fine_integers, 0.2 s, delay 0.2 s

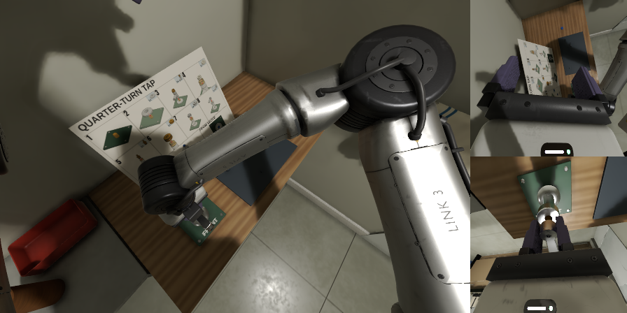R 324 100 137, 0 0 -100, 69 -72 0, 26. L 530 104 518, 48 -54 -70, -87 -42 -27, 94. Base. Head -4 62. Camera 225 -5 574, 47 -4 -88, -8 -100 0
32354,9965,13659,29154,11669,-80,2621,53015,10359,51774,22393,-15737,11293,9400,0,0,0,-769,10745

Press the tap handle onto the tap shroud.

32381,9964,12515,29083,11639,-133,0,53014,10357,51780,22392,-15738,11294,9400,-5,4,-1,-740,10734
